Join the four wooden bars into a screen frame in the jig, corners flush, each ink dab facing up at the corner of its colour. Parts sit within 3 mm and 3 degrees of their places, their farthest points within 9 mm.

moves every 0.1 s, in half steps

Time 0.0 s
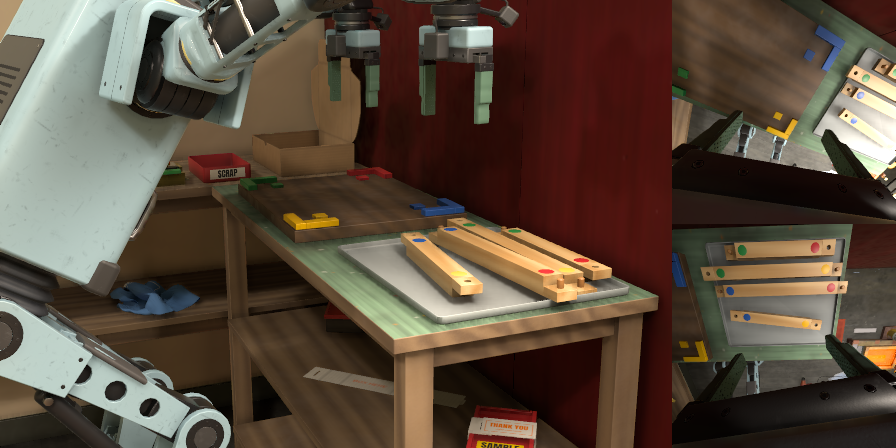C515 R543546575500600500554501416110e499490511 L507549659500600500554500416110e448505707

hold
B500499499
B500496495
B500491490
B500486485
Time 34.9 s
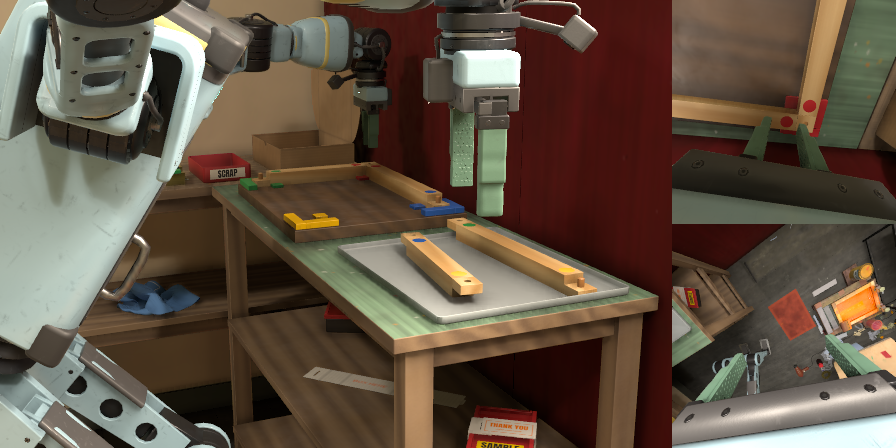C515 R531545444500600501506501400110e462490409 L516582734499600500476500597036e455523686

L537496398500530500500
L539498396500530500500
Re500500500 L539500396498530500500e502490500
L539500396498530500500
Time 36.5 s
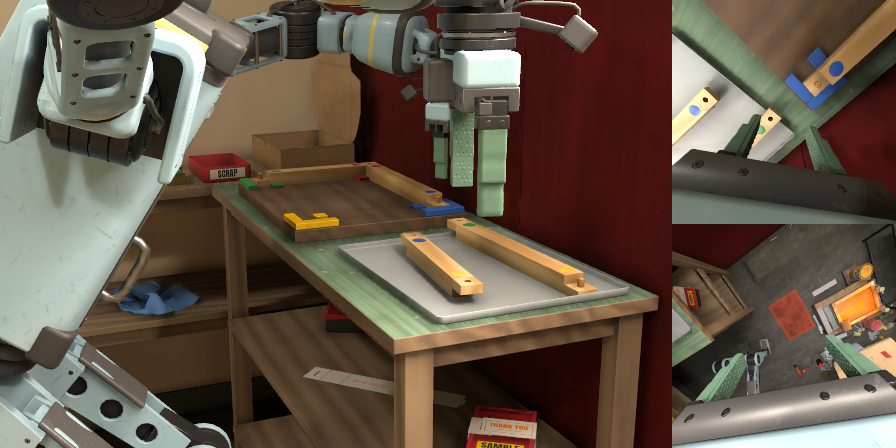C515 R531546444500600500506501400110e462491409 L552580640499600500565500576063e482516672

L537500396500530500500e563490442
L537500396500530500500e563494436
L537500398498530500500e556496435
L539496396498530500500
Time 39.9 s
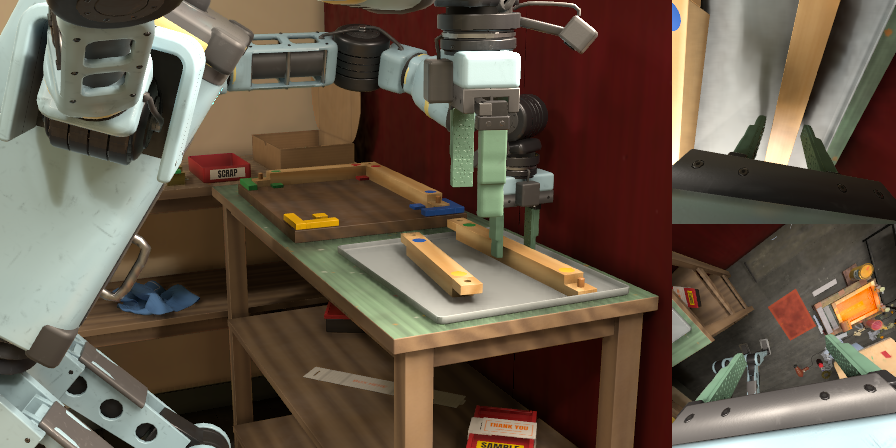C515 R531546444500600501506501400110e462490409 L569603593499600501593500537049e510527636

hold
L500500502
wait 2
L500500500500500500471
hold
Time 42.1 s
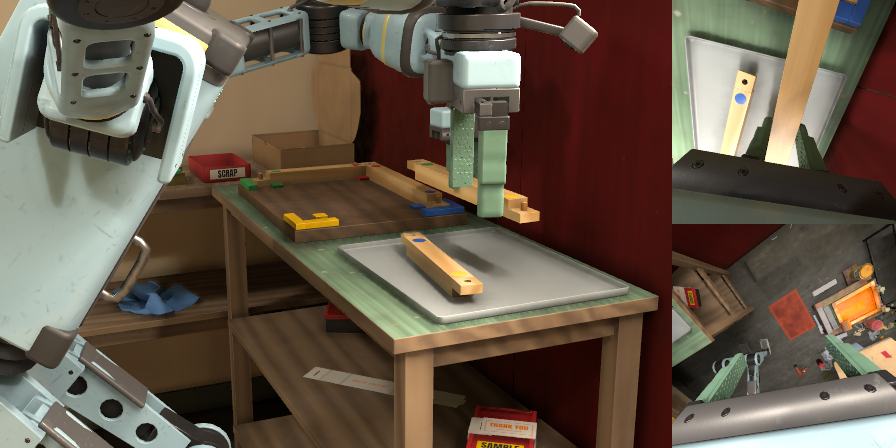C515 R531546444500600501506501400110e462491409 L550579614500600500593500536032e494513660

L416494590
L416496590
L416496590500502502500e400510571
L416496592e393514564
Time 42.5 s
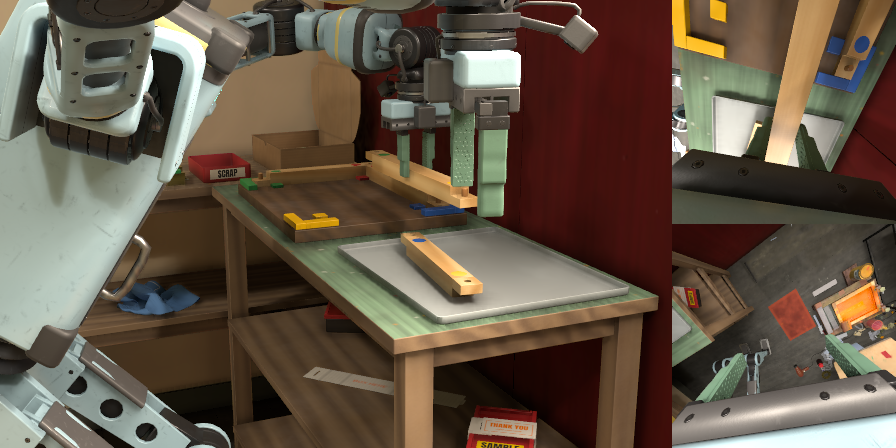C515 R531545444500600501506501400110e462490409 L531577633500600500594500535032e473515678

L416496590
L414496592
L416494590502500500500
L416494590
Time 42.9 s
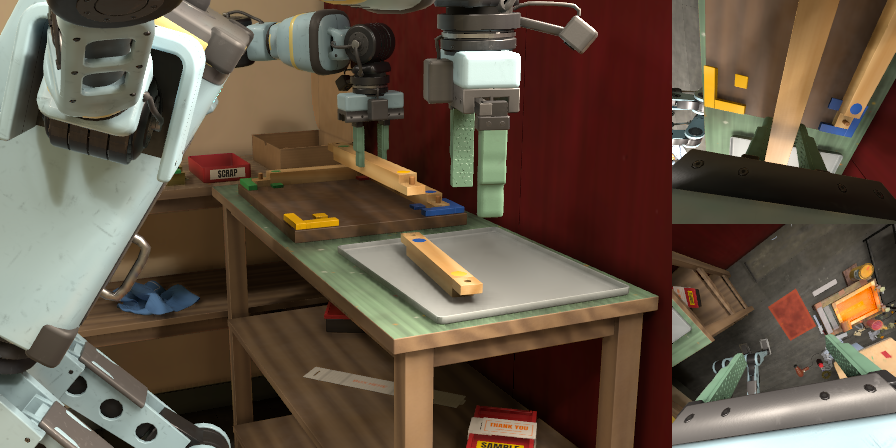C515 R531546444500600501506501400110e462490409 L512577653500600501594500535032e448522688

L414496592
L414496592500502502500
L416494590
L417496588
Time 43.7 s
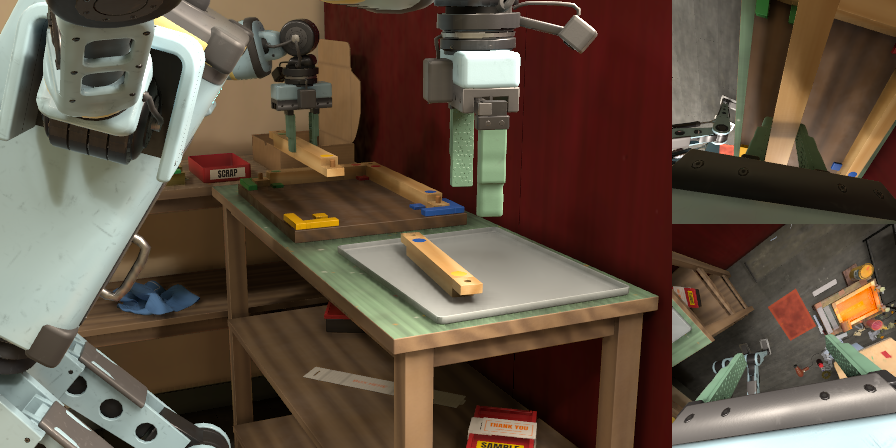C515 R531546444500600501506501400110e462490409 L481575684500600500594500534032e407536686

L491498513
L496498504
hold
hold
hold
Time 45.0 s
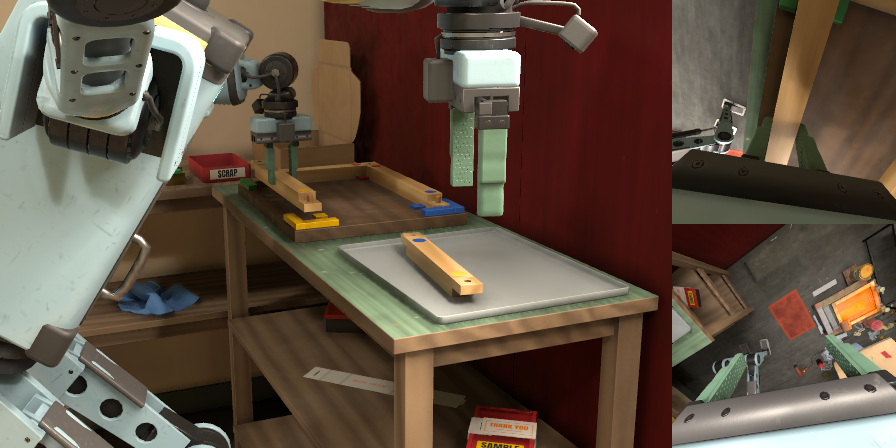C515 R531546444500600501506501400110e462490409 L471592681499600500594501534032e395539680

L498516498e498504498
L502510500e500502500
L502506504
L503502506
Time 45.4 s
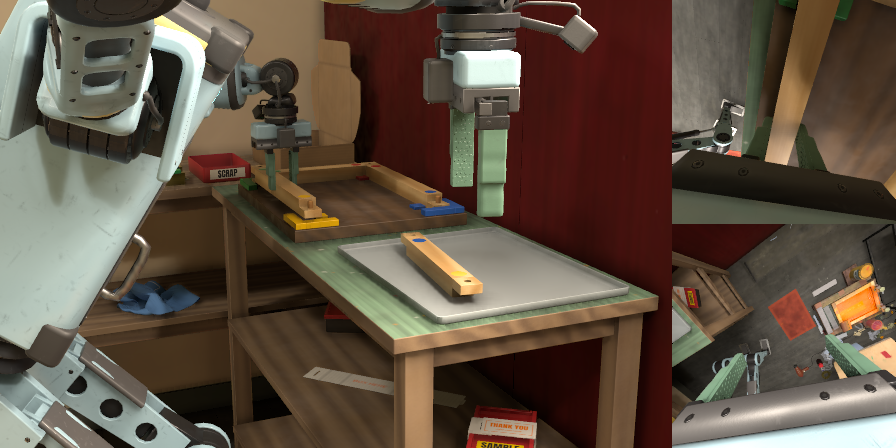C515 R531546444500600501506501400110e462490409 L471594682499600500594501534032e395540680

L501500506498502500500
L498500504
L500504504
L500506502502502500500
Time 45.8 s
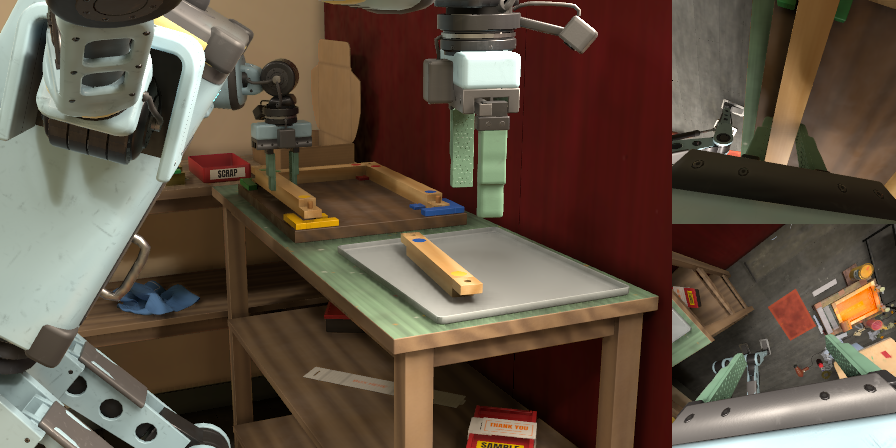C515 R531546444500600501506501400110e462490409 L471594682499600500594501534032e395539680

L498506500
L496504498500504500500
L496506500500502500500
L496506500502502500500
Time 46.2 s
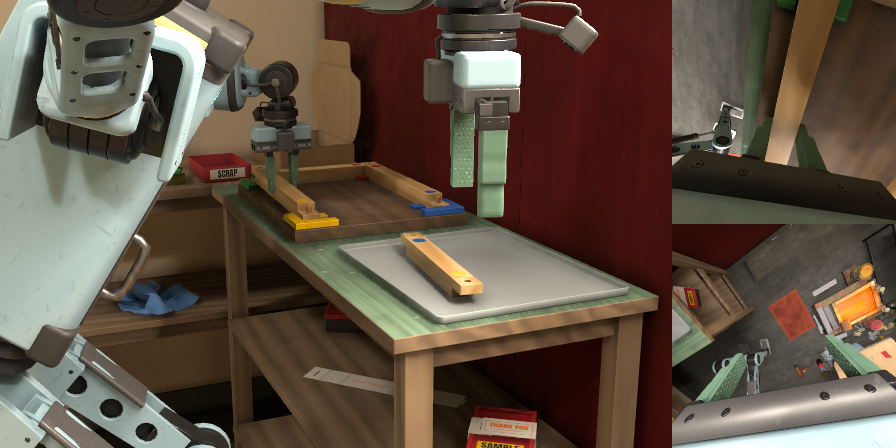C515 R531546444500600501506501400110e462490409 L471595682499600502594500533032e395539680

L496506500500500500500
L496506500500498502500
L496510500498498502500
L498512500496498500500
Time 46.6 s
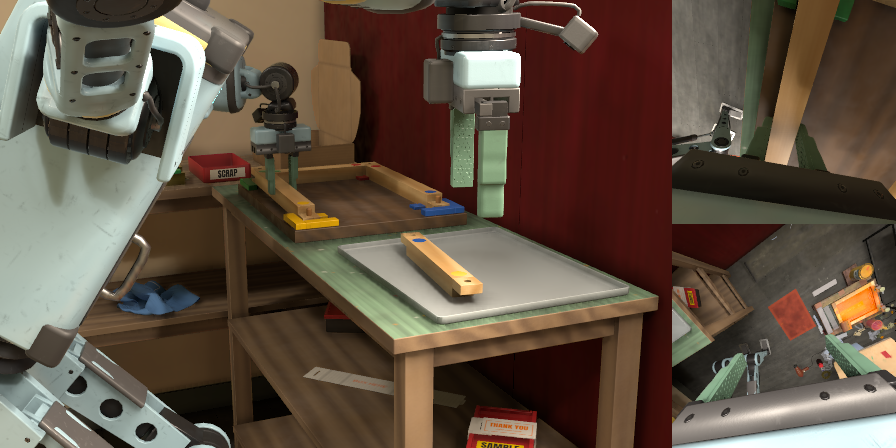C515 R531546444500600501506501400110e462490409 L471596682499600502594500533032e395539680

L498518500496500500500
L498522500496500500500
L498522500496500500500
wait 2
L498512500
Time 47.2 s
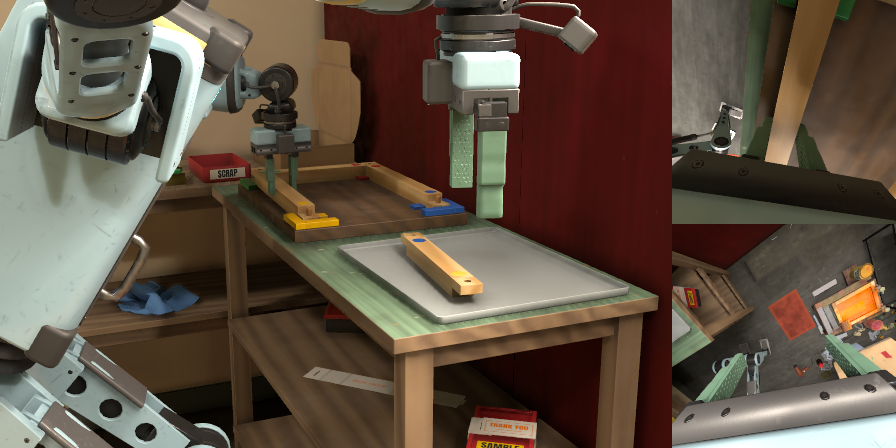C515 R531546444500600501506501400110e462490409 L471596682499600502594500533032e395539680

L498504500496500500516
L498502500
Le498506498
hold
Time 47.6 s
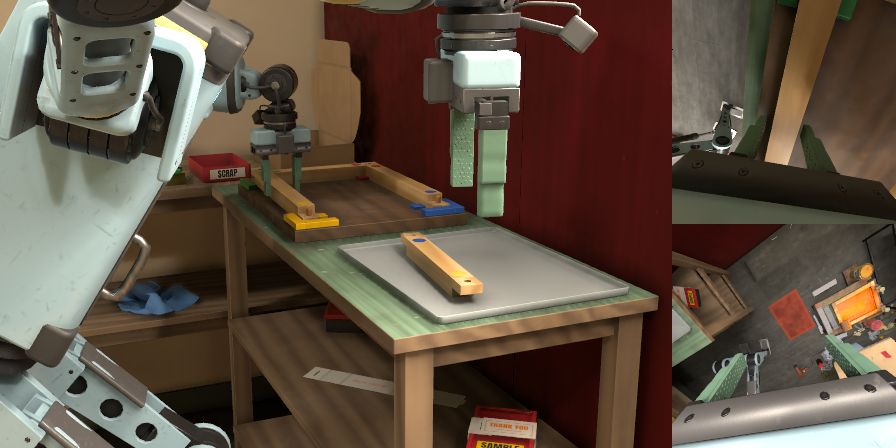C515 R531546444500600501506501400110e462490409 L471596682499600500594501533048e394539680

hold
hold
L500488500
L500474500
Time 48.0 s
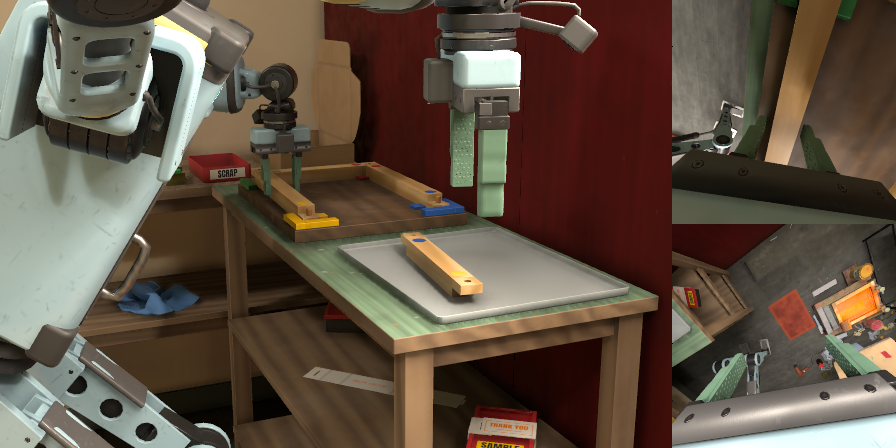C515 R531546444500600501506501400110e462490409 L471595682499600500594501533048e394539680

L498462504
L495458510e498504498
L489472533e492510495
L481490560500500500465
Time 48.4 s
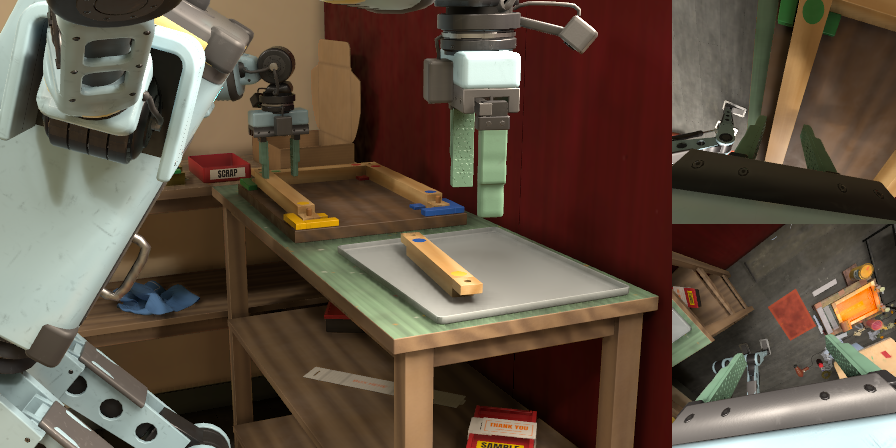C515 R531546444500600501506501400110e462490409 L470588685499600500594501533048e393540679

L473498583
L468500595e490498495
L468500597500500500500e498504498
L468500595e506500503
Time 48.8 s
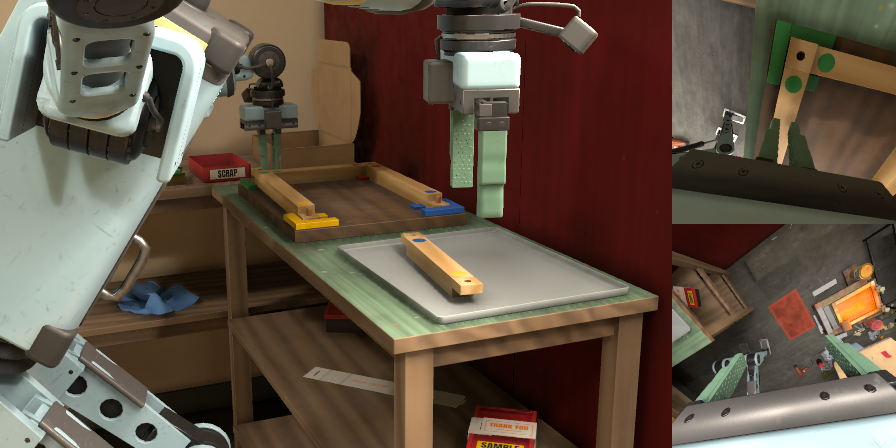C515 R531546444500600501506501400110e462490409 L463587705499600499594501533013e392540678

L475502581e508496505
L481508560e506498503
L489520537
L496530518
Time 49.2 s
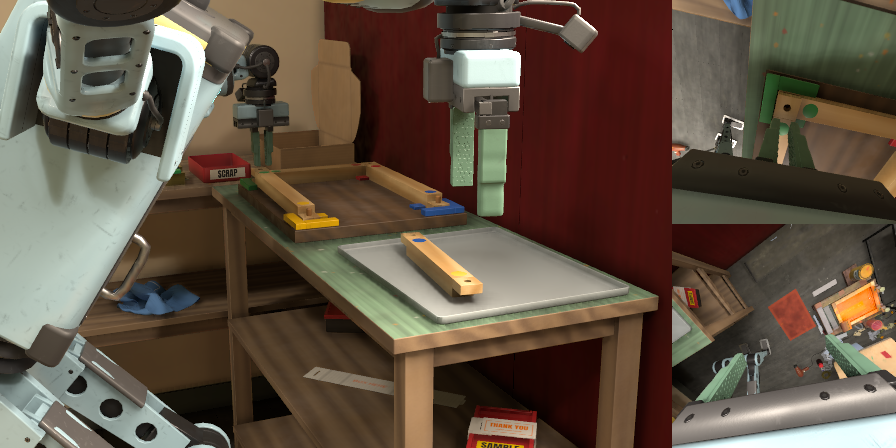C515 R531545444500600501506501400110e462490409 L458590719500600499594501533013e393539679

L499530508
L500524502
L500530502
L500532502
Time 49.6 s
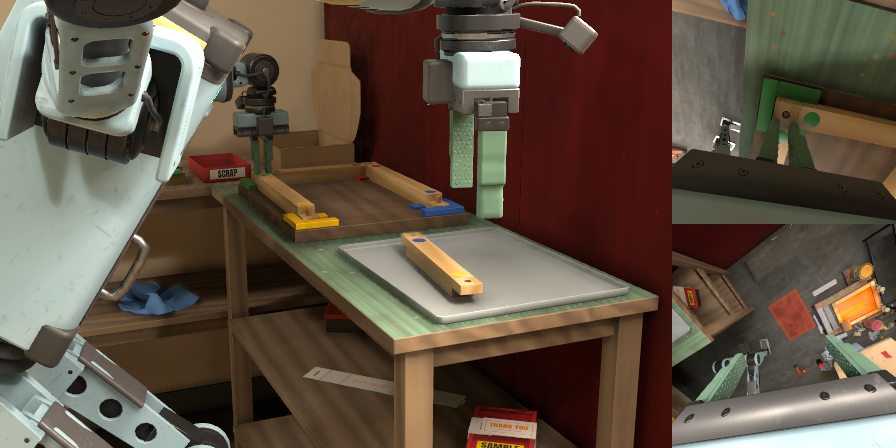C515 R531546444500600501506501400110e462490409 L458594719500600500594500533014e393539679

L500530502
L500534502e500512498
L500536502
hold
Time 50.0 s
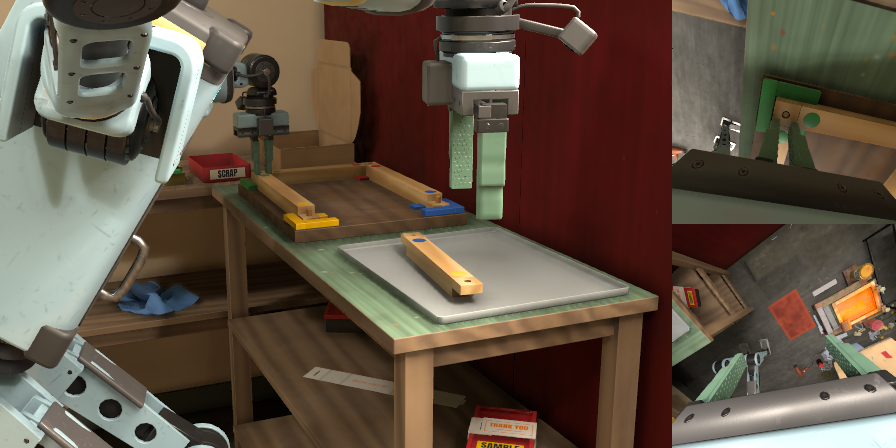C515 R531546444500600501506501400110e462490409 L458594719499600500594501533014e394540680

hold
L500522502
L500506502
L502476500
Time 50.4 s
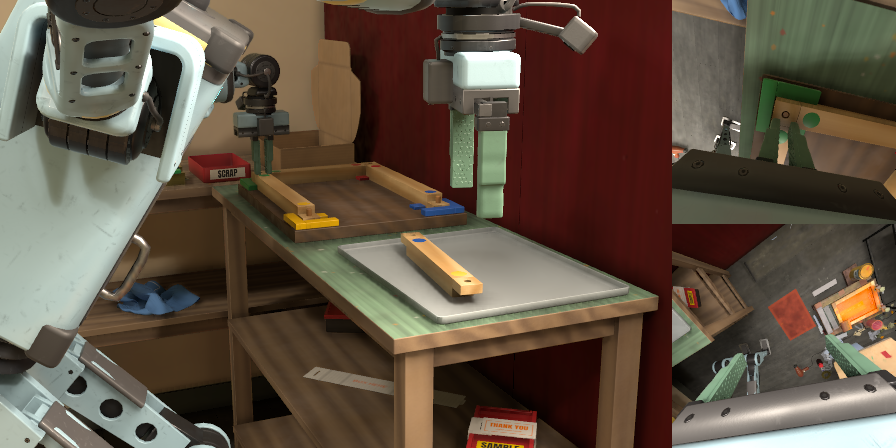C515 R531546444500600501506501400110e462490409 L458593720499600499594501533013e393539679

L504444496e502496502
L512440477
L522456458500500500540
L536480435500502500540
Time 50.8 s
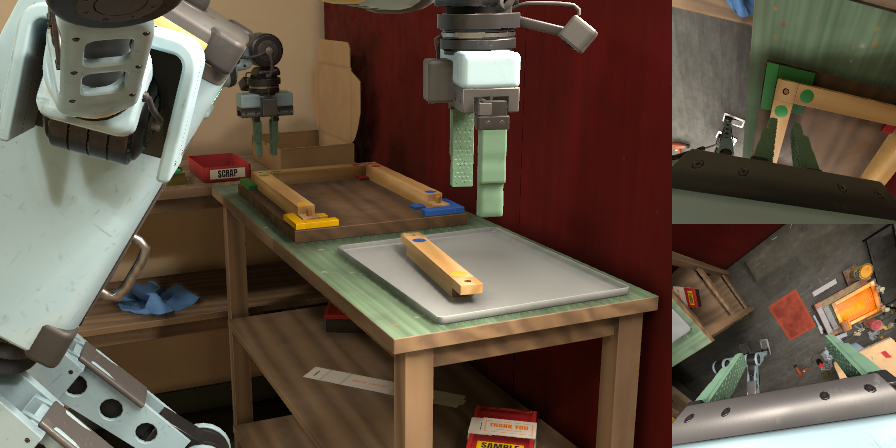C515 R531546444500600501506501400110e462490409 L462582713500600500594500533028e394538680

L549496415500502500540e510502505
L552502405498502500528e519506508
L554504403498502500500e529498513
L554504405500502500500e531492515
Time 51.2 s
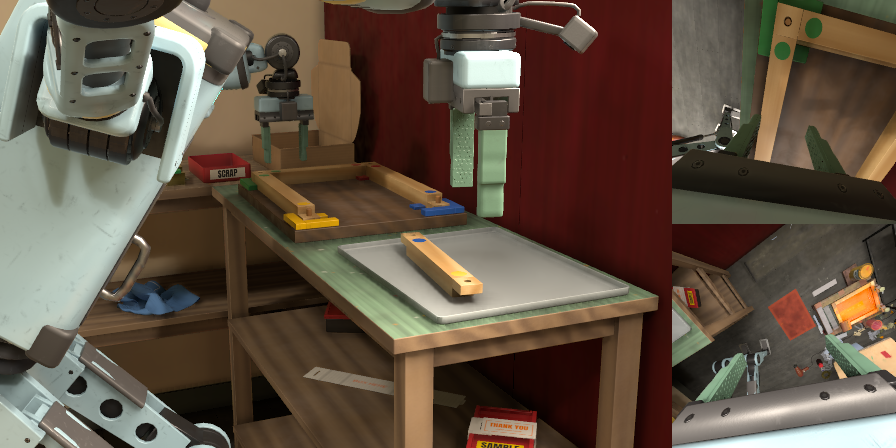C515 R531546444500600501506501400110e462490409 L474583692499600500595501531063e398538682

L554504405500502500500e542492518
L554504405e554484521
L552504403498502500500e560484521
L554502403498504498500e570482520
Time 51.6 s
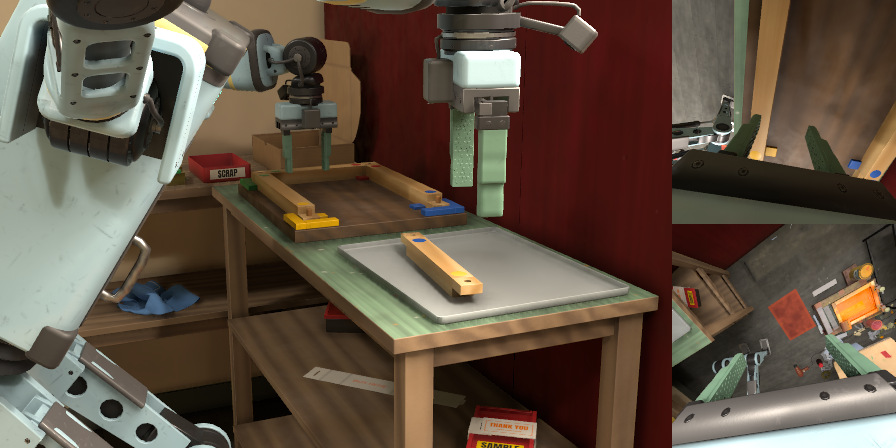C515 R531545444500600501506501400110e462491409 L486583671499600500595500530063e409535686

L554502407e582476517
L554506405498502500500e590474516
L554504405498502500500
L554504403
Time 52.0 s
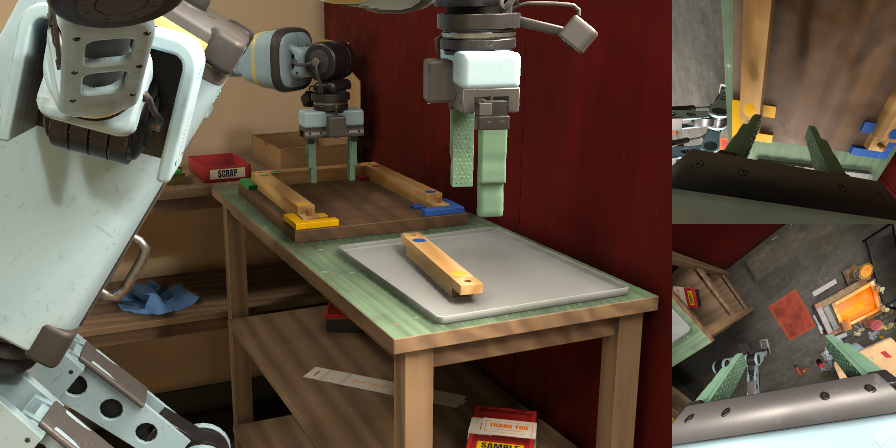C515 R531546444500600500506500400110e462490409 L498584650499600500596501528063e429529690

L554502405500502500500
L554502403500504500500
L554504403e616472476
L552504405498502498500e611472466
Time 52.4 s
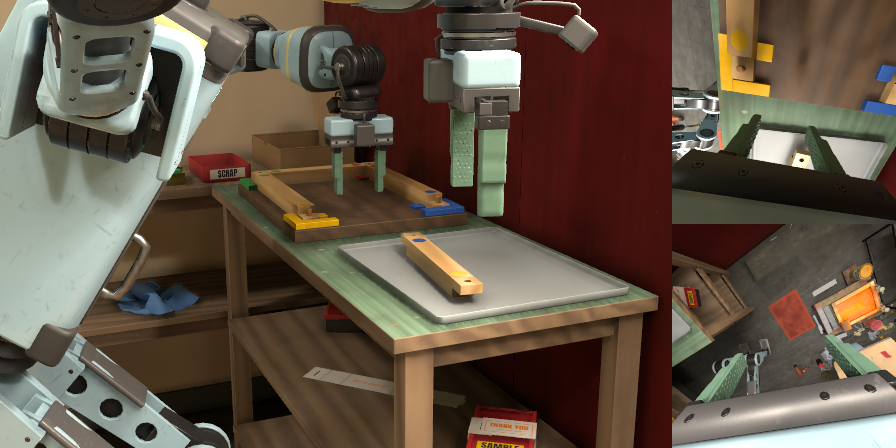C515 R531545444500600500506500400110e462490409 L510585629499600500596501526063e455523686

L552502405e608476452
L552504405498502500500e606484446
L554504405e601488439
L554502403500502500500e596488431
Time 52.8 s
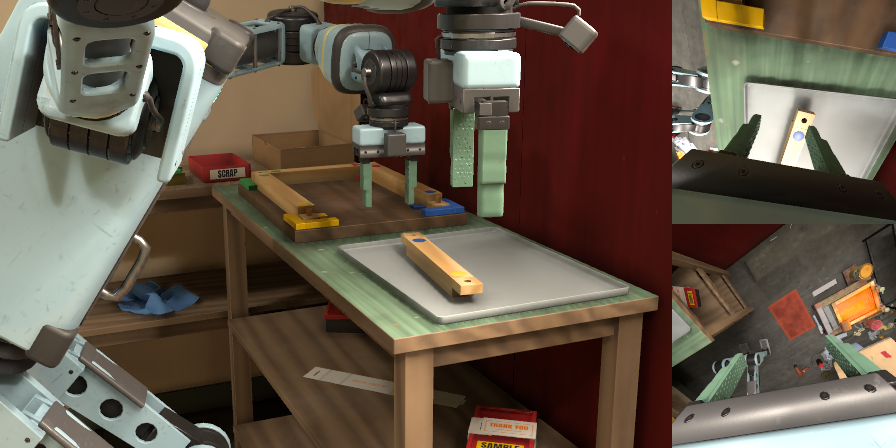C515 R531546444500600500506500400110e462490409 L522586608499600500597501525063e479519675

L552502405500504498500e588490426
L552502405e577494421
L552504407498502500500e569500422
L545510420498502500500e556508429
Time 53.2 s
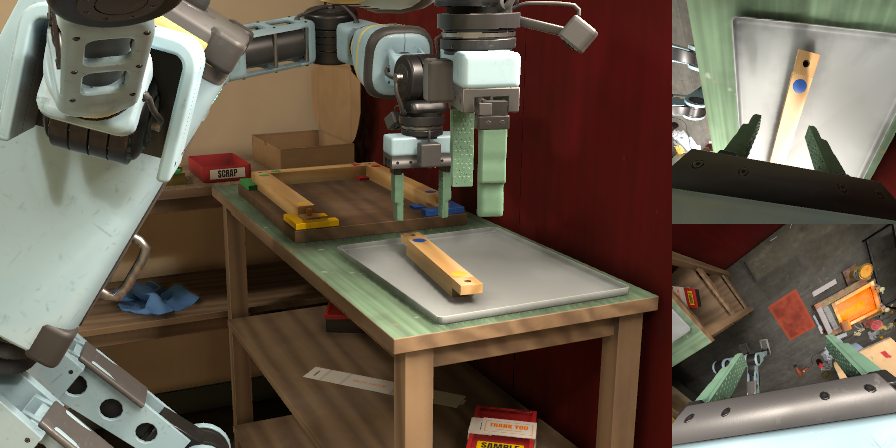C515 R531546444500600500506500400110e462490409 L532586590499600500597501524063e497518657

L535516437e543506438
L523518460e527510460
L512516481e512510481
L503512494
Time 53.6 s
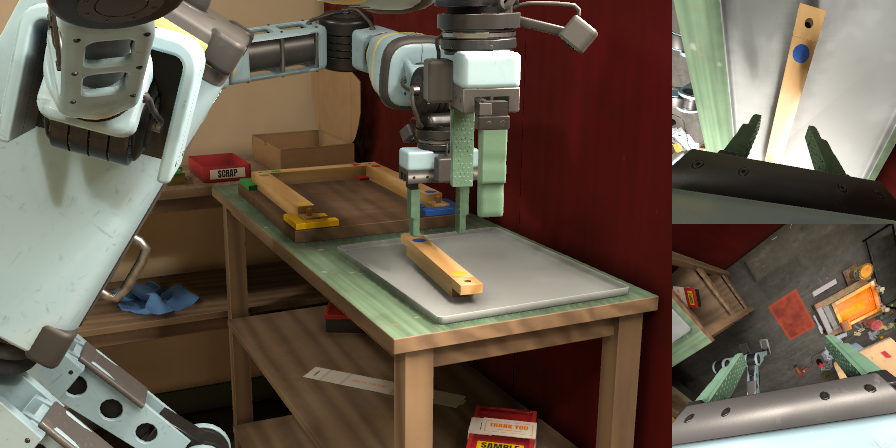C515 R531545444500600501506501400110e462490409 L538590580499600500597501523063e504520647

hold
hold
hold
hold
L500508502502500500486
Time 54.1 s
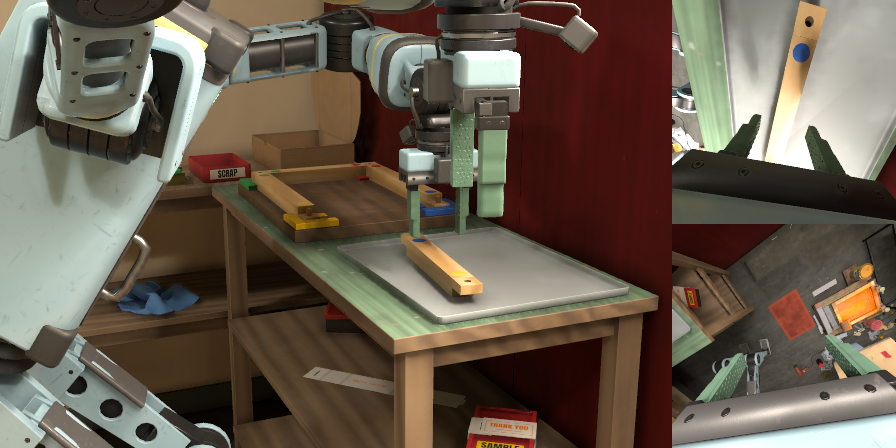C515 R531546444500600501506501400110e462490409 L537591580500600500597501523063e504520647

L500518502
L500532502
L500540502
L500538502
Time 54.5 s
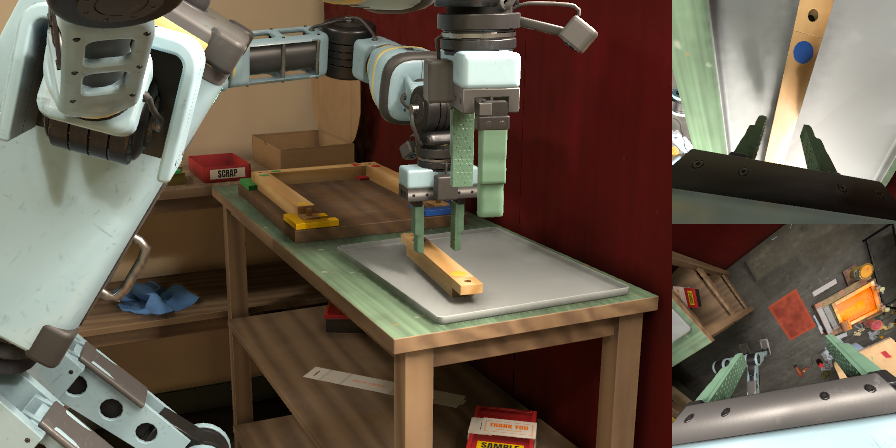C515 R531546444500600501506501400110e462490409 L537598580499600500597501523049e505523647

L500532500
L500524500
L500518500
hold
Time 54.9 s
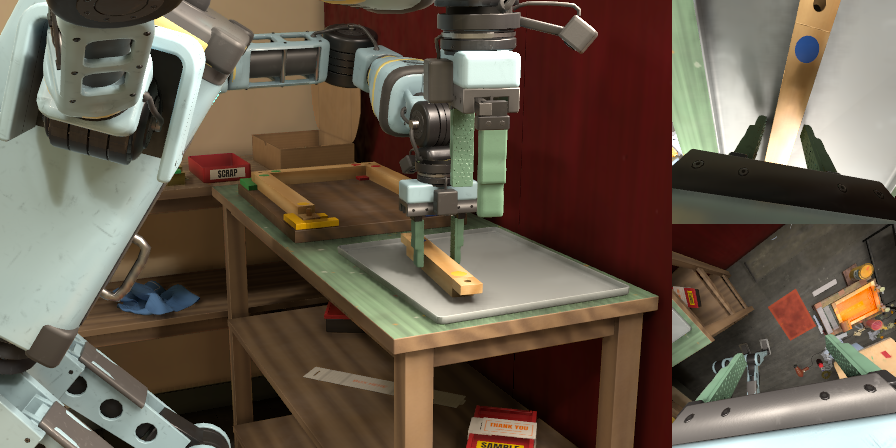C515 R531546444500600501506501400110e462490409 L537603580499600500597501523049e505526646

hold
hold
L500500500500500500471
hold
hold
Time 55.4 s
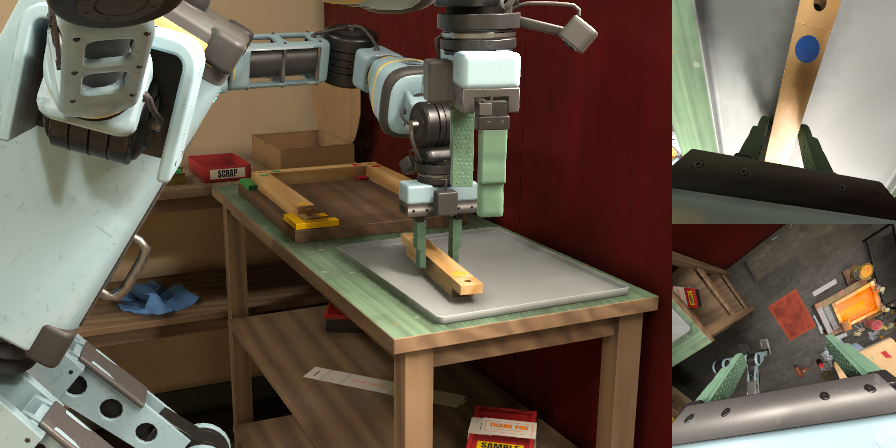C515 R531546444500600501506501400110e462490409 L537603580499600500597500523035e505526646

hold
hold
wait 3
L500486500
L500470500
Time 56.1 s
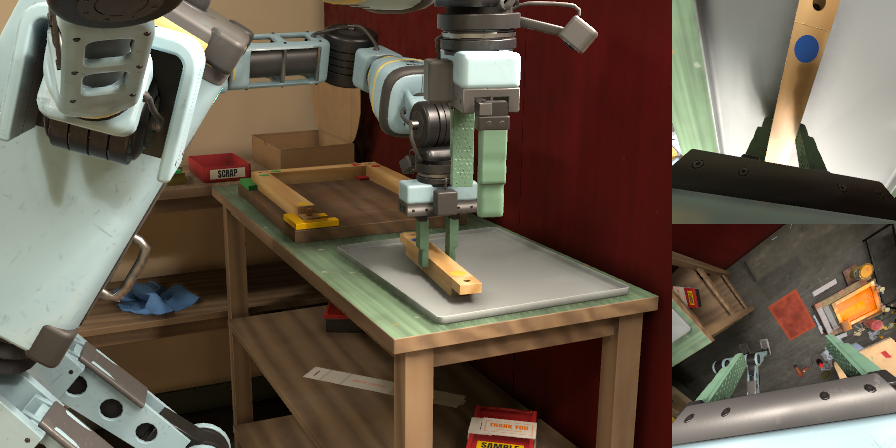C515 R531546444500600501506501400110e462490409 L537603580499600500597501523032e505526647

L500444502500502500500
L498422504
L497416510500506500500e485452517
L492426525500514500500
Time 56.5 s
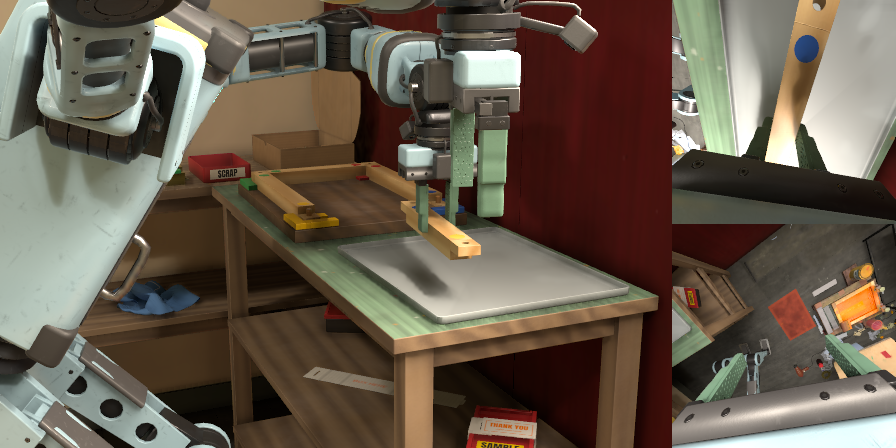C515 R531546444500600501506501400110e462490409 L537587582500600500598500520032e503518649

L486448547500526500500
L480468568500536500500
L476484586500546500500
L471490599502552500500
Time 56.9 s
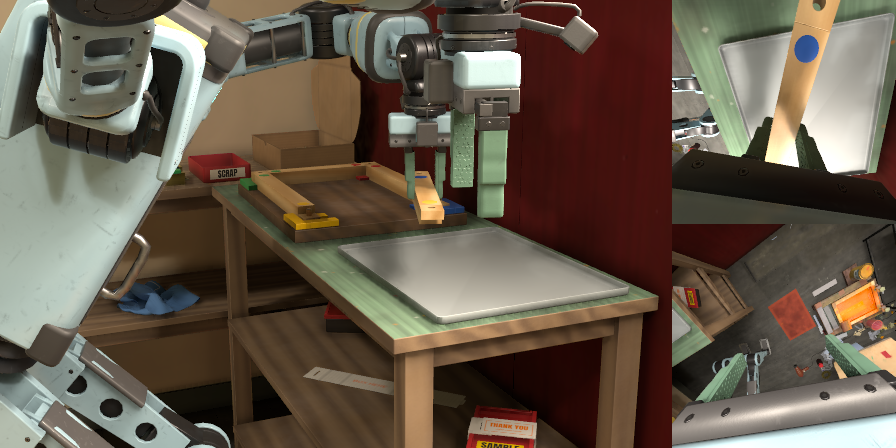C515 R531546444500600501506501400110e462490409 L533579596500600500600500494032e494516661

Re500500502 L469494603502554500500e426504573
L469494603500556500500e420504567
L469494603500556502500e417510562
L469492605502556502500e415514556
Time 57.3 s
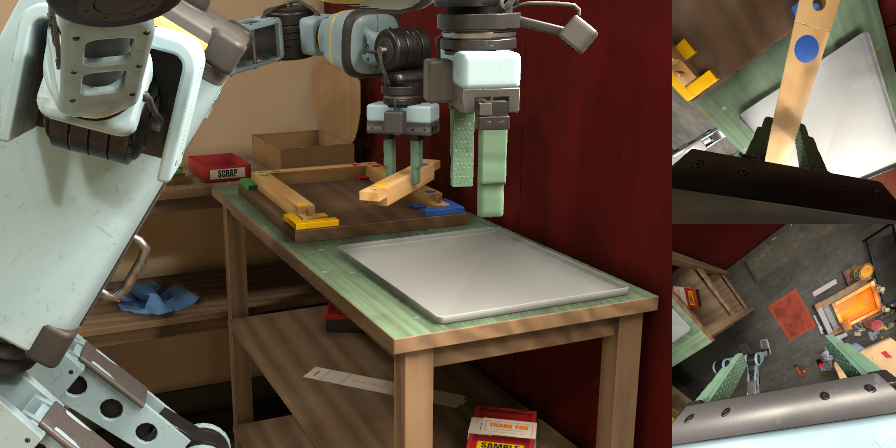C515 R531546444500600501506501400110e462490409 L526577618500600500588500453032e476517677

L469494603502556500500e414518548
L469494601500556500500e413516540
L469494601500556500500
L471494599502552500500
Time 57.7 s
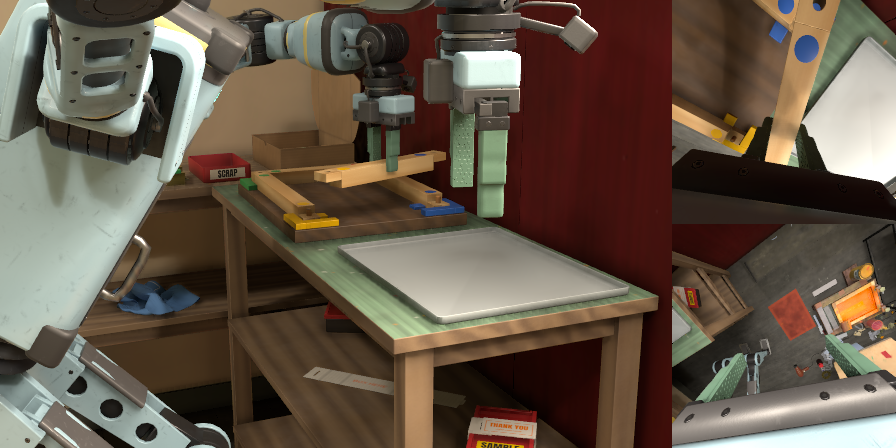C515 R531546444500600501506501400110e462490409 L519576638500600500565500424032e456521686

L475494584502546500500
L480496568502538502500
L488496547502526502500
L492498527500514500500
